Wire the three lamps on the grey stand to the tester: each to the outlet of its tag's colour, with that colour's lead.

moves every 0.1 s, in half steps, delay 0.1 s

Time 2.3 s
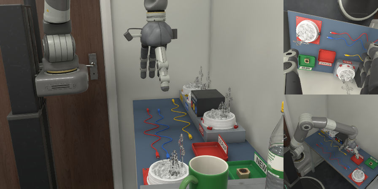C516 R512547476500600500483500598153t500408676i530590678m500590678r470590678e433438521

hold
Ri500503499r500503499
Ri500513494r500513494
Ri500520490r500520490
Ri500528483r500528483
Ri500522485r500522485
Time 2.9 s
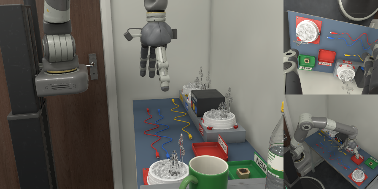C516 R512547476500600500483500598153t500408676i530606671m500590678r470606671e433438521

Ri500512491r500512491
Ri500506495r500506495
Ri500503497r500503497
Rt500501500m500499500
R500504500500502500500t500509500m500491500
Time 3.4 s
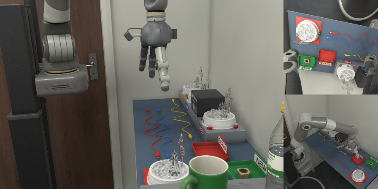C516 R512547476500600500483500598153t500407676i530623659m500590678r470623659e433438521

R498512501500506500500t500512500m500488500
R500522503502512499500t500511499m500489499
R500530503502516499500t500509499m500490499
R498536504502520499500t500508500m500489500
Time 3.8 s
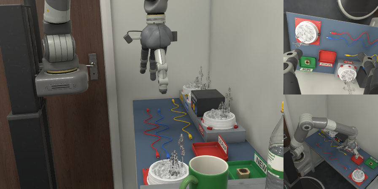C516 R512550477500600500488500599137t500418676i530621660m500578678r470621660e433439520

R498542504500522497500t500507500m500488500
R497544505500522497500t500507500m500488500
R498542504500522497500t500507500m500488500
R498544504502524499500t500507500m500488500
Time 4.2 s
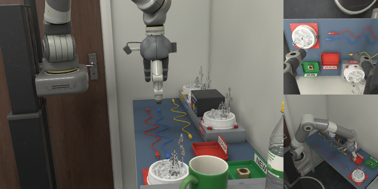C516 R511559478502600501504499600114t500427676i530621660m500564678r470621660e435440518

R498544504502524499500t500508499m500488500
R498544504500522497500t500509500m500488498
R497542505500522497500t500509500m500488493
R498542507500524497500t500510500m500488487
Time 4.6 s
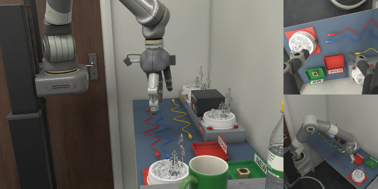C516 R511568478503600501522498598091t500435676i530621660m500550678r470621660e438442515

R500544506500524497500t500510500m500488485
R498544504500522497500t500510500m500489489
R497544503500522497500t500509498m500490495
R498542504500522497500t500511490m500492498
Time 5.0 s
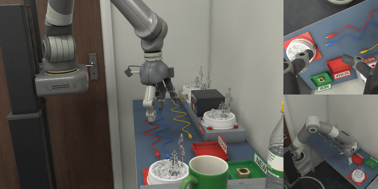C516 R511578480505600501539497592064t500446676i530621660m500533662r470621660e441444513

R498544507500524497500t500512486
R497542505499524496500t500512484
R498542504499522496500t500511489
R497544505499522498500t500509495
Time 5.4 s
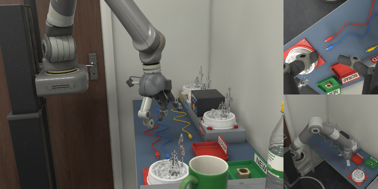C516 R510588480507600500555496583042t500461663i530621660m500526660r470621660e445446511

R498544504499522498500t500507499
R500544506500522497500t500505500
R498544504500524497500t500499501i500503497m500494498r500503497
R498546504499520498500t500502500i500505496m500499500r500505496
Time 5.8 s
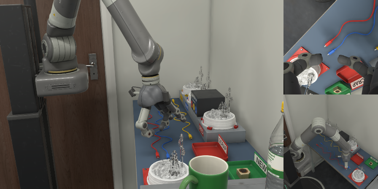C516 R510599482509600498571495571031t500471657i530621660m500525660r470621660e453451508

R498546504499514498500
R498540501499510498500i500504497r500504497
R500530500t500502500i500501499r500501499
R500518500
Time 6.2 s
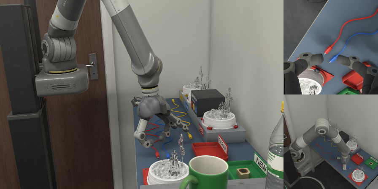C516 R510608482509600497577495563029t500472658i530625657m500524660r470625657e457455507

hold
hold
R500502500i500502498r500502498
R501516502
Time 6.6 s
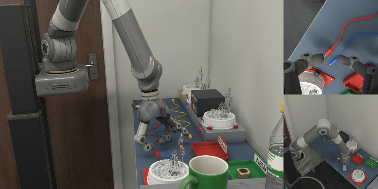C516 R510610482509599496578495563028t500473658i530623659m500524660r470623659e459456507

R503532500
R503534500i500503497r500503497
R500530500
R498524501
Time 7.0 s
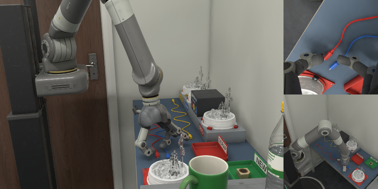C516 R510616482509600497578495563028t500473658i530623659m500524660r470623659e462460505

R501518502
R501510502
R501506502
hold
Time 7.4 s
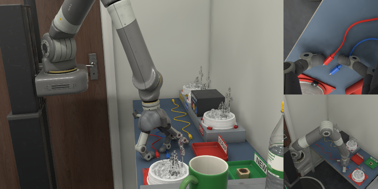C516 R510619482509600496578495563028t500473657i530622659m500524660r470622659e465462504

Rt500499502
Rt500503502i500502498m500496500r500502498
Rt500504501m500495500
Rt500504501
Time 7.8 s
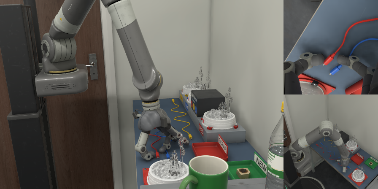C516 R510619482509600496578496563026t500474657i530622659m500523660r470622659e465462504

Rt500504501m500495500
Rm500495500
Rt500503501m500495500
Rt500504500m500495500
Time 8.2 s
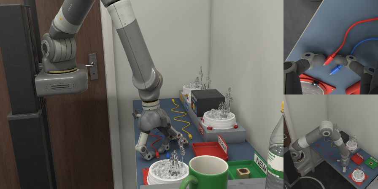C516 R510619482509600496578496563017t500476657i530621660m500516660r470621660e465462504

Rm500495500
Rt500504501m500495500
Rt500504501m500501500
Rt500503499m500495497
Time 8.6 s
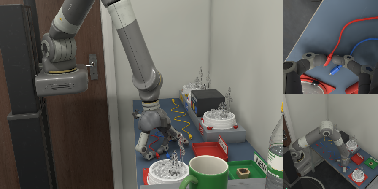C516 R510619482509600496578496563010t500479657i530621660m500512660r470621660e465462504

Rt500511494i500499500m500482488r500499500
Rt500518490i500496503m500471479r500496503
Rt500519488i500493505m500471478r500493505
R500500500502500499500t500520489i500493505m500470478r500495504
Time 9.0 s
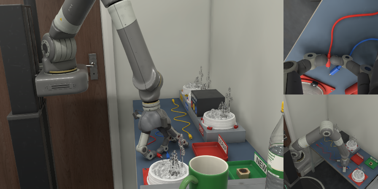C516 R510619482509600496577495563004t500481656i530617663m500509658r470615665e465462504

R498482501506500495500t500521488i500493505m500469477r500497502
R501460507508498491500r500499501
R509452532508488491500t500521487i500499500m500468475r500498501
R519458564509480492500m500468474r500497502
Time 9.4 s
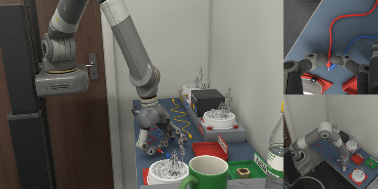C516 R511613486515599502575487565003t500483657i530605672m500509660r470609669e456458501

R527468585508474493500
R531476593509470495500i500505497r500497502
R531482598509468498500
R531482595509468498500
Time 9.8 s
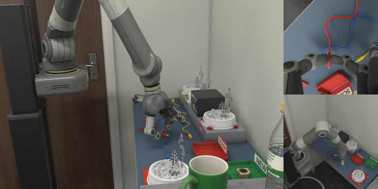C516 R517607503517598510561481577003t500483657i530604673m500509660r470606671e454455503

R532482597509468498500
R531482595509468498500
R531482595509470498500
R532482597507470499500
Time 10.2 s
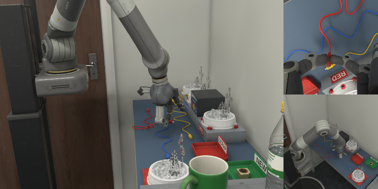C516 R524603525515597519540476589003t500483657i530608670m500509660r470606672e456455505

R531480598507468499500
R531480598508468501500
R531482595508470501500
R532484594508470501500
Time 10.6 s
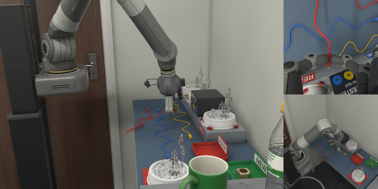C516 R532598549509595528515471594003t500483657i530608670m500509660r470606672e464458509

R537490590508470501500
R540500579508474501500
R541512549506484500500
R534520523
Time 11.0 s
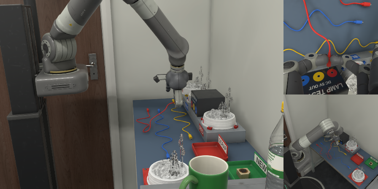C516 R539598565502594534498466594003t500483657i530608670m500509660r470606672e472463511

R519514507502498499500
hold
hold
hold
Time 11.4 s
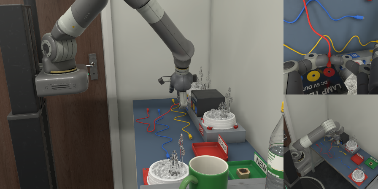C516 R542600567502594535496465594003t500483657i530608670m500509660r470606672e477468511

Ri500508494r500509493
R500500500i500509493r500513490
Rr500515489
Ri500508494r500514488
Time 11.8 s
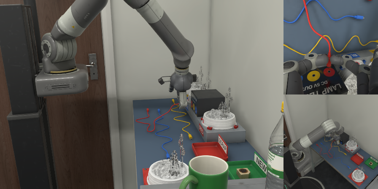C516 R543600567502594535496465594003t500483657i530612667m500509660r470617663e476467511

Ri500508494
Ri500508494
Ri500508493r500505495
Ri500507493
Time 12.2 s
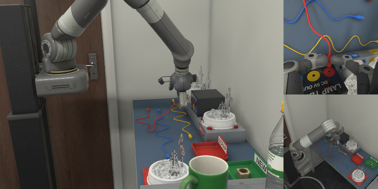C516 R543600567502594535496465594003t500483657i530620662m500509660r470621660e476467511

hold
hold
R513498502
R524498506
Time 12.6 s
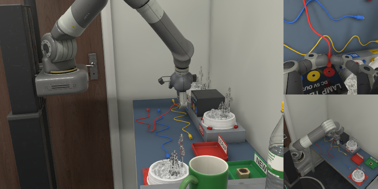C516 R544600567502594535496465594003t500483657i530625656m500509660r470623659e477468511

R521504506500498500500
R511508504
R507508502499500498500
R508506503
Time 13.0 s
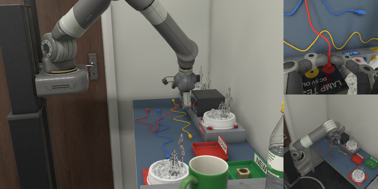C516 R547601568502594535495465594003t500483657i530626655m500509660r470623659e479470512

R508502503
R507500502
R510498499
R516498500
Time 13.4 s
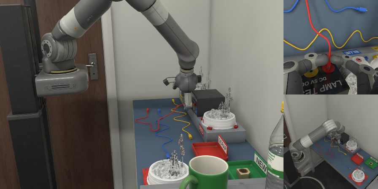C516 R548602568502594534495466594003t500483657i530626655m500509660r470623659e480471513

R518498500
R521498500
hold
R514498501
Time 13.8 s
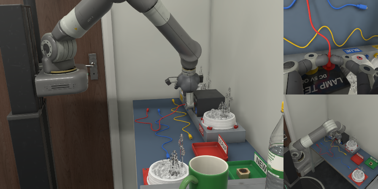C516 R550601568502594534496466594003t500483657i530626655m500509660r470623659e481472513

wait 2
R510498499
R506498500
R502498499
R499498498
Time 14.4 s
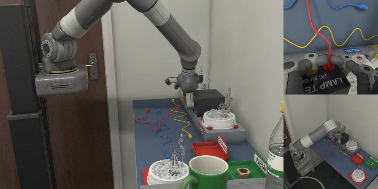C516 R550601568502594534495466594003t500483657i530626655m500509660r470623659e481471513

hold
hold
Rt500511494m500482488r500503498
Rt500499500m500499500r500501500
Rt500498500m500501500
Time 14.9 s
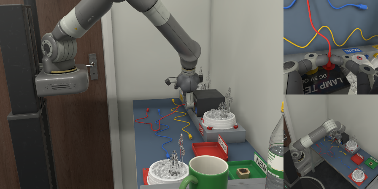C516 R550601568502594534495466594003t500483657i530626655m500509660r470623659e481471513

R500500500t500497500m500503500r500499501
Rt500496500m500503500
Rt500492500m500510499
Ri500499501m500512499r500501499
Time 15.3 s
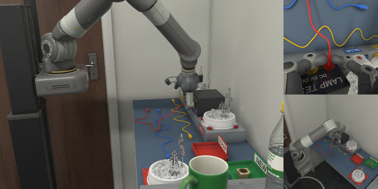C516 R550601568502594534495466594009t500480657i530626655m500511660r470623659e481471513

Rt500497501m500509500r500502498
Rt500501500m500504500
hold
Rr500503497
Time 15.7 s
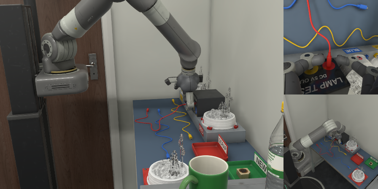C516 R550601568502594534495466594024t500475657i530625656m500522660r470622659e481471513

hold
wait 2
R495490497r500504496
R486472491
R471458485500502500500
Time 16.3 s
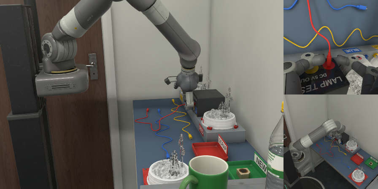C516 R549600567502594534495466594023t500476657i530625656m500522660r470622659e480470513

R450454486498508501500
R443466481494516502500
R453486474491526502500
R465504469490534504500
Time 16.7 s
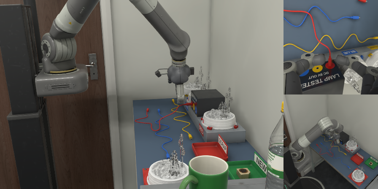C516 R538592562506595530507470595023t500476657i530625656m500522660r470622659e468457515

R469508468490536504500
R469508468488536505500
R469508468490534506500
R472508468490534506500
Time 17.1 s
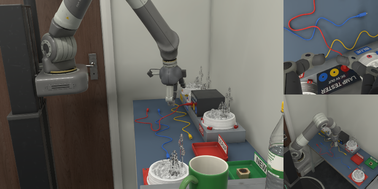C516 R532593556510597521531477592023t500476657i530625656m500522660r470622659e464452521

R472508468490536506500
R474508470490536506500
R476508470491534508500
R479510468492534509500
